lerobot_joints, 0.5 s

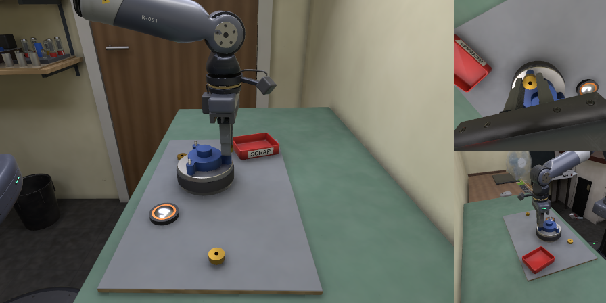R joints 9 55 52 0 73 -165, 651 -91 97, 1 0 -100, -41 -91 0, 23. Torso joints 480. Camera 496 -612 365, 25 85 -46, 95 -30 -3
{"j1.pos": 8.8, "j2.pos": 55.2, "j3.pos": 51.7, "j4.pos": 0.2, "j5.pos": 72.5, "j6.pos": -164.6, "grip.pos": 21, "t1.pos": 479.6}

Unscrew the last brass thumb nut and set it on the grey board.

{"j1.pos": 8.9, "j2.pos": 55.3, "j3.pos": 51.1, "j4.pos": 0.1, "j5.pos": 73.1, "j6.pos": -164.2, "grip.pos": 33, "t1.pos": 479.8}
